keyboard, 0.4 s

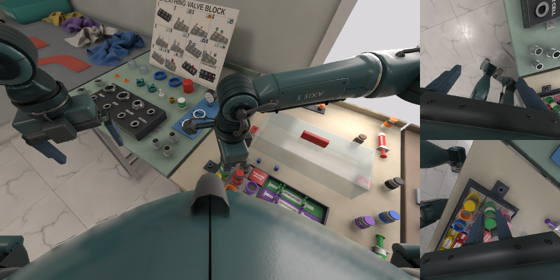R 42 387 229, -1 100 1, -18 -1 98, 23. L -269 314 221, -1 100 -1, 91 1 41, 110. Base. Head 0 52. Camera 1312, 0 79 62, 100 0 0

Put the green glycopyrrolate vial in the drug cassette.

R> f10 x5
